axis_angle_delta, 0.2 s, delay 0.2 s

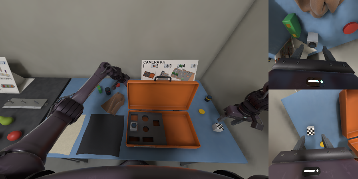R 360 -530 123, 0 0 -100, 26 97 0, 58. L 683 35 86, 33 -38 -87, 76 65 1, 68. Base. Head 0 49. Camera 134 -2 662, 66 0 -75, 0 -100 0

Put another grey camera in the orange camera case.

right position: 0.0 0.0 0.0
left position: 0.8 -1.5 -3.0; rotation: -0.39 -0.67 0.63 0.2; gripper: 6.2
base: 0.0 0.0 0.0
head: 0.1 0.1
